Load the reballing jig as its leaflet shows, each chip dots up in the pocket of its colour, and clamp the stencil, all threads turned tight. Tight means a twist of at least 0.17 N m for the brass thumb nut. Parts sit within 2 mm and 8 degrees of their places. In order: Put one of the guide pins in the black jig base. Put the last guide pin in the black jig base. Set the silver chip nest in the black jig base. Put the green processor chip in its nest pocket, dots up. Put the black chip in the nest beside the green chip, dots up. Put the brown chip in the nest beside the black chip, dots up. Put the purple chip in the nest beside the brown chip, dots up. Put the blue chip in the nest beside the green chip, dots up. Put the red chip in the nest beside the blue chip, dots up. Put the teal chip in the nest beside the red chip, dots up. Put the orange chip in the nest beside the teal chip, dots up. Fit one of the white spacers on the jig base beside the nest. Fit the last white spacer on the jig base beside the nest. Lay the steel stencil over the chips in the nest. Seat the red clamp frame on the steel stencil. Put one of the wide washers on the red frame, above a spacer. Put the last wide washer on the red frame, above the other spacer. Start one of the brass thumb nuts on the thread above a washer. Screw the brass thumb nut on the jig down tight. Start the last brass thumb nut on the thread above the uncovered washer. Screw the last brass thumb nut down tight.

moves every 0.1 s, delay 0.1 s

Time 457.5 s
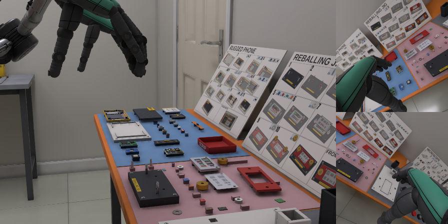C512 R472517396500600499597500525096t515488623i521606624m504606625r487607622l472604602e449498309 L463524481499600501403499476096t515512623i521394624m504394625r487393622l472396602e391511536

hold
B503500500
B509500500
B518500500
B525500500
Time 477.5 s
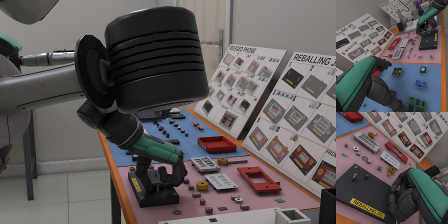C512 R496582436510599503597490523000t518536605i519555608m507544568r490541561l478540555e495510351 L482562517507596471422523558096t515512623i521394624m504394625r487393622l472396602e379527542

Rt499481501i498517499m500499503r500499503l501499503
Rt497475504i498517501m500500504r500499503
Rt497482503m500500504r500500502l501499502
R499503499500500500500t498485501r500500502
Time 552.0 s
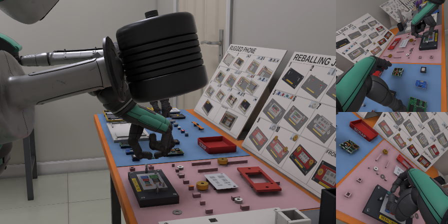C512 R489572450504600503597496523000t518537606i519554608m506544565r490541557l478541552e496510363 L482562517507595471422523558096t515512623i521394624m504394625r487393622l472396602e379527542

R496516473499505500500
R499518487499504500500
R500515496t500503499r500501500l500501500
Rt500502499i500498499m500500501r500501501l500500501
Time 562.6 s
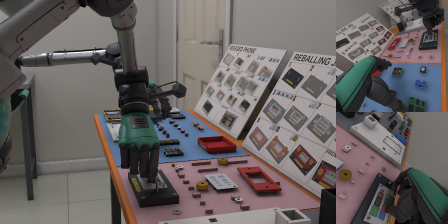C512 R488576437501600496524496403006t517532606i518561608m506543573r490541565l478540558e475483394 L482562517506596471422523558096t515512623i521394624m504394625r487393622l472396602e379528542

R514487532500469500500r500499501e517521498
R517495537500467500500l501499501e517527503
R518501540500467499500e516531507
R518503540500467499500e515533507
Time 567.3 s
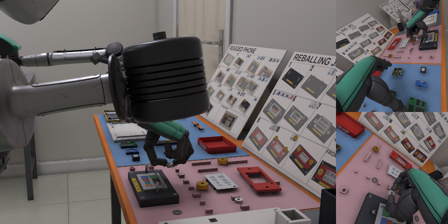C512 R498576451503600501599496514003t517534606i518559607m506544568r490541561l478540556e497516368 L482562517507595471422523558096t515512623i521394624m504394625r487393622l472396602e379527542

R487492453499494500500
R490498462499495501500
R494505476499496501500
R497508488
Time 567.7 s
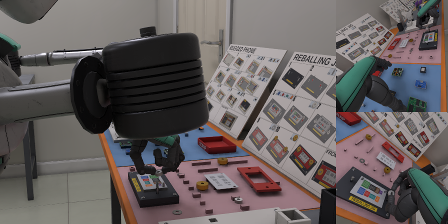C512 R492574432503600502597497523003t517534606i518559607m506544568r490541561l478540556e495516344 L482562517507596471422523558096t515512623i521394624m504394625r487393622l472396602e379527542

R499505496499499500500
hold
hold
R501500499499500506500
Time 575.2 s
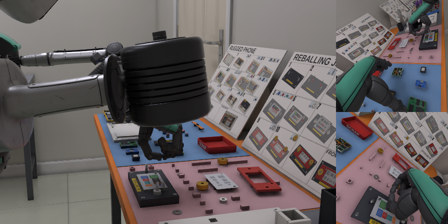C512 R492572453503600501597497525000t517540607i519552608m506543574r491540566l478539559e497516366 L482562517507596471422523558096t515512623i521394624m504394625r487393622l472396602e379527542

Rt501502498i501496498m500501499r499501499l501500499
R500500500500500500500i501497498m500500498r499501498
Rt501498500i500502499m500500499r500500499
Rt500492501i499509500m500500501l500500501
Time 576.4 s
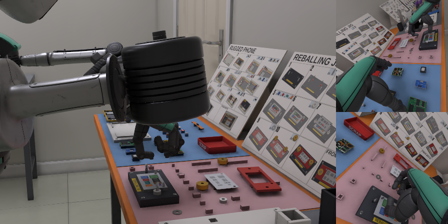C512 R493571453503600501597497523011t518529606i518565608m507544574r490540566l479539559e497516366 L482562517507596471422523558096t515512623i521394624m504394625r487393622l472396602e379527542

R529500479500512500500
R537507473500516500500
R540511470500518500500e499505479
R540513470500519500500e499504481
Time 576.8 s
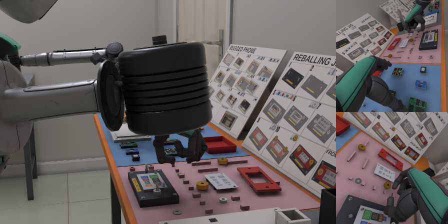C512 R508573442503600500600497501011t518529606i518565608m507544574r490540566l479539559e497518356 L482562517507596471422523558096t515512623i521394624m504394625r487393622l472396602e379527542

R538513471500519500500e499506484
R534515475500517500500e499508488
R524516482500513500500
R514516490500509500500
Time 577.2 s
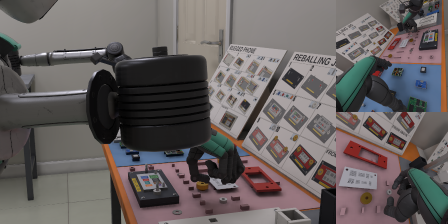C512 R522579432502600500598498478011t518529606i518565608m507544574r490540566l479539559e497520351 L482562517507596471422523558096t515512623i521394624m504394625r487393622l472396602e379527542

R506510496
hold
hold
R499499500
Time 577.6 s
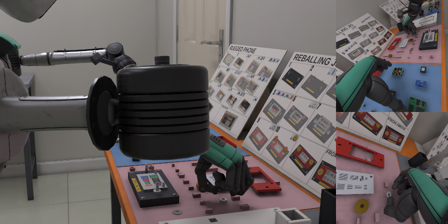C512 R524582430502600500596498473011t518529606i518565608m507544574r490540566l479539559e497522351 L482562517507596471422523558096t515512623i521394624m504394625r487393622l472396602e379527542

hold
hold
R499499500
hold
R499499500
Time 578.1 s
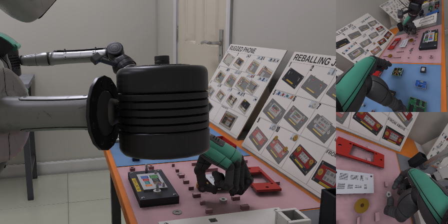C512 R524582430502600500596498473011t518529606i518565608m507544574r490540566l479539559e497522351 L482562517507596471422523558096t515512623i521394624m504394625r487393622l472396602e379527542

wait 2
R500503500
R501507500500499500500
R501510500
R500510500
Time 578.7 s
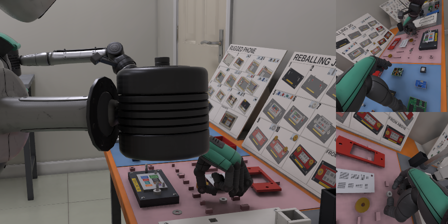C512 R524583430502600500596498474011t518529606i518565608m507544574r490540566l479539559e497523351 L482562517507596471422523558096t515512623i521394624m504394625r487393622l472396602e379527542

R499507500
hold
R500500500
hold
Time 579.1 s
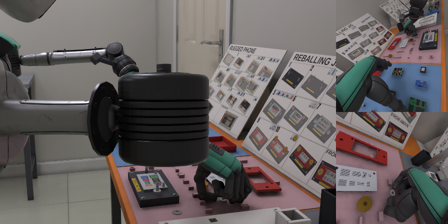C512 R524586430502600500597498474011t518529606i518565608m507544574r490540566l479539559e497524351 L482562517507596471422523558096t515512623i521394624m504394625r487393622l472396602e379527542

Rt500502500i500498500
Rt500505500i501495500
hold
Ri501495500
Ri500495500
Rt500498500i500499500
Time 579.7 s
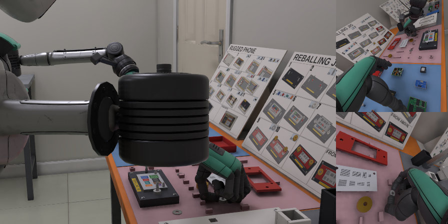C512 R524586430502600500597498474004t518533606i518560608m507544574r490540566l479539559e497524351 L482562517507596471422523558096t515512623i521394624m504394625r487393622l472396602e379527542

Rt500499499i500499499m500500498r500500498l500500498
Rt500500499m500500497r500500497
Rt500503499i500498499m500500497l500500497
Ri500498500m500500497r500500497
Rm500500497r500501498l501501498
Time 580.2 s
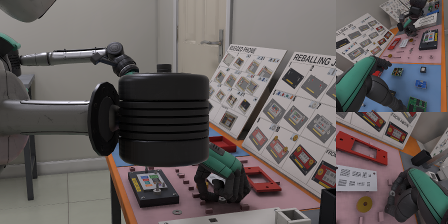C512 R524586430502600500597498474005t517532605i518559607m507544572r490540563l478539557e497524351 L482562517507596471422523558096t515512623i521394624m504394625r487393622l472396602e379527542

R499498500
R498491501500499500500r500501499
R494483504500497500500t500501500l500500499
R481481513500492500500e501489506
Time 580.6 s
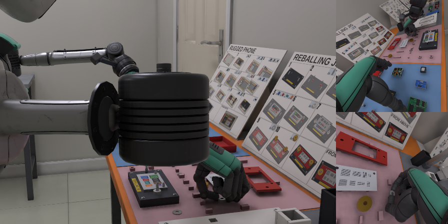C512 R523585431502600500597498475003t517533606i518559608m507544569r490541561l479540556e497524351 L482562517506596471422523558096t515512623i521394624m504394625r487393622l472396602e379527542

R468484522500488500500e501489513
R460486528500486500500t500502499i500496498e502493517
R458486531500485500500i500497499e501492523
R456490530500484500500
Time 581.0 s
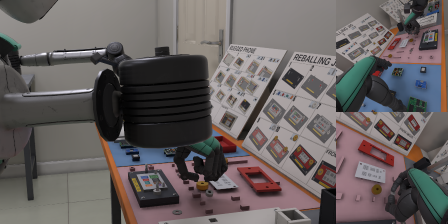C512 R512577439503600501599497490001t517534606i519557607m507544569r490541561l479540555e497520356 L482562517507596471422523558096t515512623i521394624m504394625r487393622l472396602e379527542

R456490530500484500500t500504501i500497501m500500506r500499505l500499505
R458492529500485500500i500497501
R463495526500486500500i500496501
R474501518501490501500t500503500e498498517
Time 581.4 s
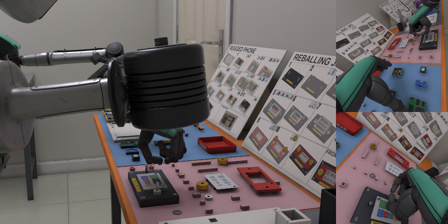C512 R493574452503600501599497513000t518537606i519554608m507543573r490540565l479539558e497518367 L482562517507596471422523558096t515512623i521394624m504394625r487393622l472396602e379527542

R486506510501494501500t500504500
R495505503500497500500t500504500
Rt500500499i500498499
Rt501502498i501496498m500500498r500500498l500500498
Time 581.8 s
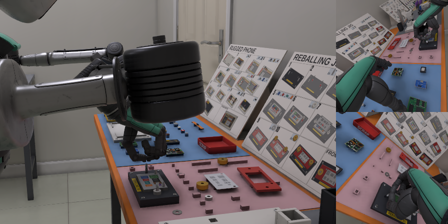C512 R486575457503600501597497524000t517540607i519552609m507543574r490540566l479539560e497518373 L482562517507596471422523558096t515512623i521394624m504394625r487393622l472396602e379527542

hold
Rt500499499i500501499
Rt500494502i499509500m499500501r500500501l501500501
Rt500490500i498513500
Ri498512500r500500502
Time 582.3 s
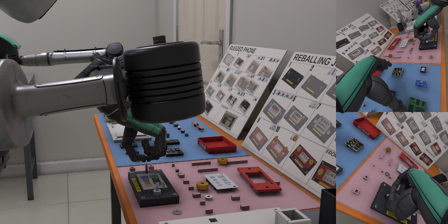C512 R486575457502600501597497524000t518537607i519556608m506543573r491540565l479539559e497518373 L482562517507596471422523558096t515512623i521394624m504394625r487393622l472396602e379527542

Rt500494500m500500501l500500501
hold
Rt500499500
R501499499
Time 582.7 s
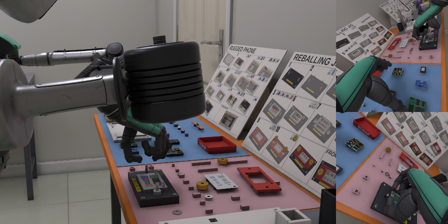C512 R486575457502600501597497524010t518529607i517565608m506543574r491540566l479539560e497518373 L482562517507596471422523558096t515512623i521394624m504394625r487393622l472396602e379527542

R506495495
R513492490
R524497481
R534505474
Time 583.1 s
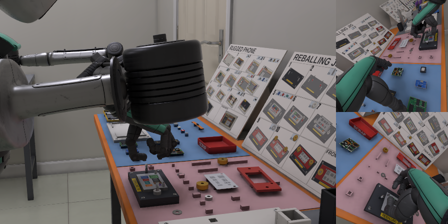C512 R490573454503600501597497524010t518529606i517565608m506543574r491540566l479539560e497517369 L482562517507595471422523558096t515512623i521394624m504394625r487393622l472396602e379527542

R539510470500499500500e499504456
R540511469e496504457
R539511470e494505460
R536511472e493506466
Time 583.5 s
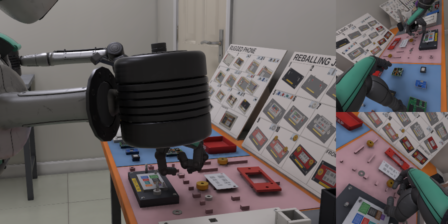C512 R509578440502600501597497525010t518529606i517565608m506543574r491540566l479539560e496519348 L482562517507595471422523558096t515512623i521394624m504394625r487393622l472396602e379527542

R527511479500500500500
R518511486
R509506493
R502502498
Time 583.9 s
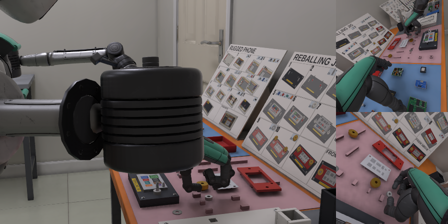C512 R517582433502600501597498525010t518529606i517565608m506543574r491540566l479539560e494522341 L482562517507596471422523558096t515512623i521394624m504394625r487393622l472396602e379527542

hold
hold
R500502501500499500500
R501506501
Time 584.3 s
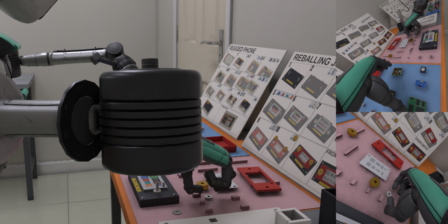C512 R517583433502600501597497525010t518529606i517565608m506543574r491540566l479539560e494522340 L482562517507596471422523558096t515512623i521394624m504394625r487393622l472396602e379527542

R501509500
R500511500
hold
R499502500
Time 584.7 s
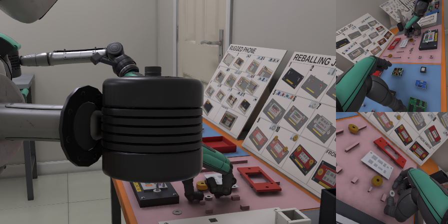C512 R517586433502600501597497526010t518529606i517565608m506543574r491540566l479539560e494524340 L482562517507596471422523558096t515512623i521394624m504394625r487393622l472396602e379527542

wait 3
Rt500502500i500497500
Rt500504500i501495500
hold
Rt500503500i501495500
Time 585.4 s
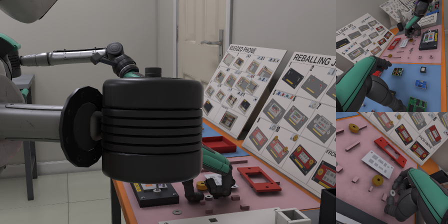C512 R517586433502600501597497526006t518532606i518562608m506543574r491540566l479539560e494524341 L482562517507596471422523558096t515512623i521394624m504394625r487393622l472396602e379527542

Ri500495500
Ri500498500
Rt500499499i500499499m500500499r500500499l500500499
Rt500500499m500500497r500500497l500500498
Rt500502499i500497499l500500497
